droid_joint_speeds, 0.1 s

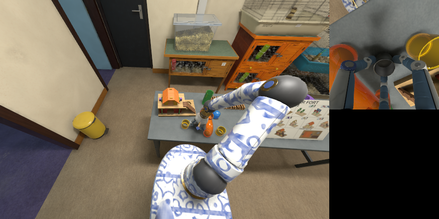R joints 44 43 36 126 -54 25 0, 420 -65 30, 4 5 -100, 82 57 6, 45, tips 0 -30 147, 27 15 147, -27 15 147. Torso joints 530. Base. Camera 12 156 784, 58 4 -81, 7 -100 0

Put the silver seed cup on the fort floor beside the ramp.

[0.00, 0.00, 0.00, 0.00, 0.00, 0.00, 0.00, 0.80, 0.000, 0.032, -0.010, -0.041, -0.025, -0.009, 0.037, -0.016, -0.019, 0.000, 0.000, 0.000, 0.00]
